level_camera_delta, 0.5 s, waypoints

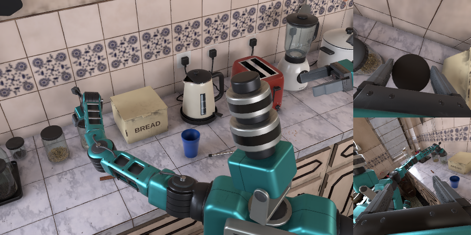R 356 558 859, -96 26 -6, -1 21 98, 94. L -420 916 1201, -35 79 50, 82 0 58, 86. Camera 1060, -2 61 79, 100 4 0

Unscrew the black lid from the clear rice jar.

R469550510503507501500 L515485490500504500490
